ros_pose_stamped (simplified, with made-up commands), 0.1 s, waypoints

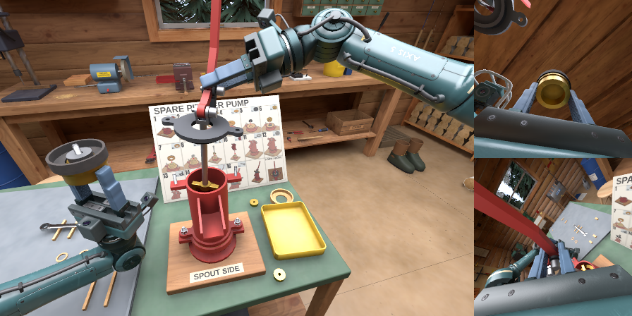R 497 -48 399, 7 94 -34, 76 -27 -59, 21. L 419 155 302, 0 0 100, 48 88 0, 58. Base. Head -11 34. Camera 117 -18 507, 81 -16 -57, -20 -98 0
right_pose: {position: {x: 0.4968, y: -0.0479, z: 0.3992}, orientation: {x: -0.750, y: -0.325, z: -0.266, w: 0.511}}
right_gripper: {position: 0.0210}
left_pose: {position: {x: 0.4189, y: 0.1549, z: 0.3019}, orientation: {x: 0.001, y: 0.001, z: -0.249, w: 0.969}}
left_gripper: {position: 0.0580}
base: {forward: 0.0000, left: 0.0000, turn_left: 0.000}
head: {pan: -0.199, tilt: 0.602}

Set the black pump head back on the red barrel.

right_pose: {position: {x: 0.4997, y: -0.0447, z: 0.3483}, orientation: {x: -0.746, y: -0.329, z: -0.264, w: 0.515}}
right_gripper: {position: 0.0000}
left_pose: {position: {x: 0.4178, y: 0.1550, z: 0.3039}, orientation: {x: 0.000, y: 0.001, z: -0.250, w: 0.968}}
left_gripper: {position: 0.0480}
base: {forward: 0.0001, left: 0.0000, turn_left: 0.000}
head: {pan: -0.185, tilt: 0.590}
